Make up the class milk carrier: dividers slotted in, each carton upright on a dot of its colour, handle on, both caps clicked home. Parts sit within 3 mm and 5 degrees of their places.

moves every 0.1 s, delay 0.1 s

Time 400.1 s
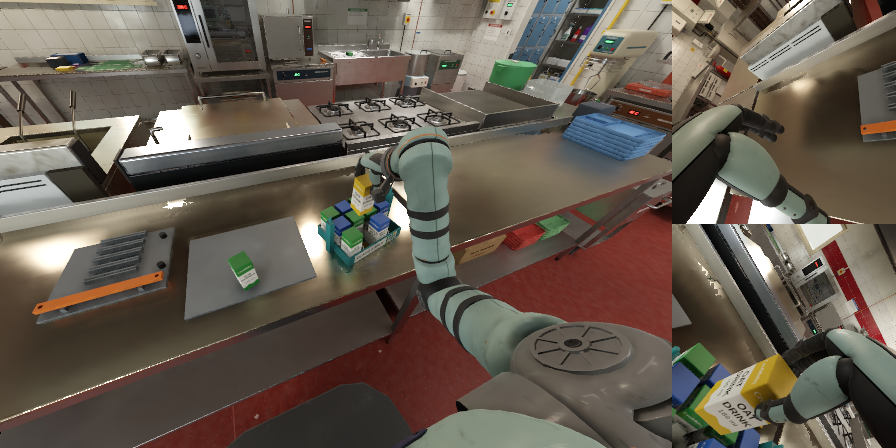C545 R521579363500594533445472579040t513517606i519568607m502569608e559607306 L346557270500600500589500454080t513510603i518411604m503410605e377525186 E478541

R507520498
R502510499
hold
hold
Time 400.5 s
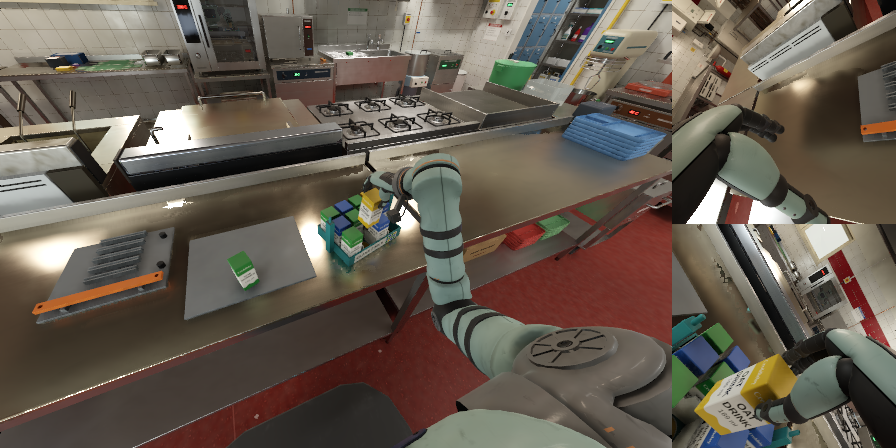C545 R526588363499594533442472577040t513517606i519568607m502569608e565613298 L346557270500600500589500454080t513510603i518411604m503410605e377525186 E478541

hold
R500506499498500500500
R499515499497500500500
R500522499498500500500
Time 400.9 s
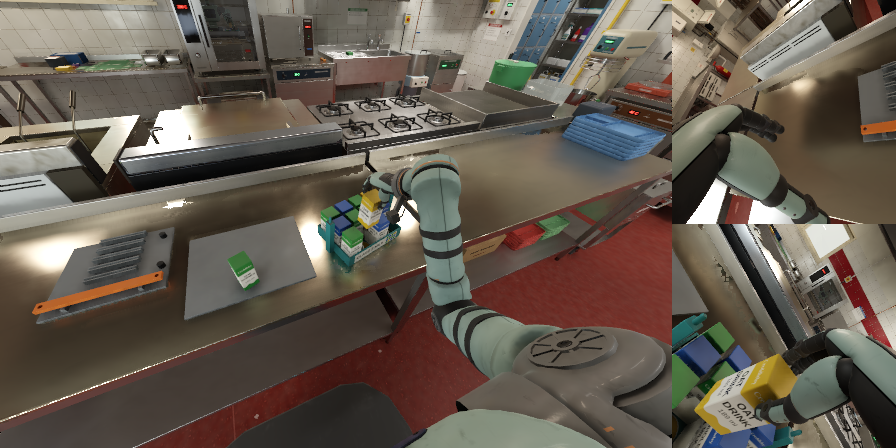C545 R525590363499595532442473577040t513517606i519568607m502569608e565613298 L346557270500600500589500454080t513510603i518411604m503410605e377525186 E478541

R501525499
R501523499
R501518499e499508485
R501515500
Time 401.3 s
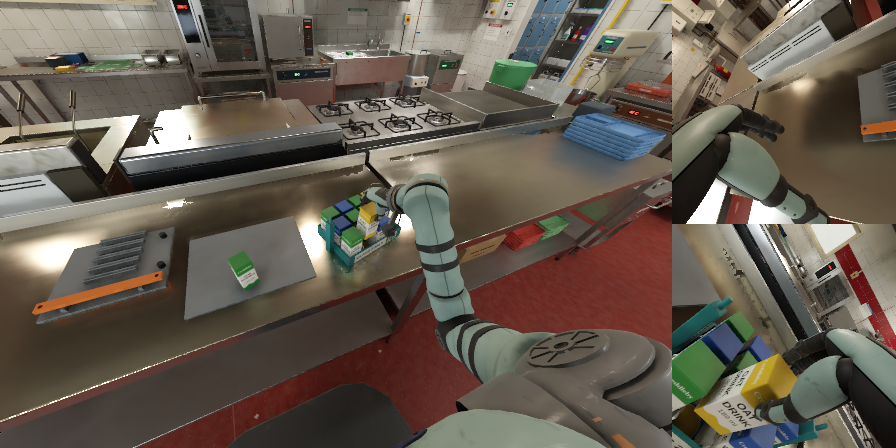C545 R525601363499595530442475577040t513517606i519568607m502569608e567617291 L346557270500600500589500454080t513510603i518411604m503410605e377525186 E478541

R501515500
R501516499
R502517498
R502516498
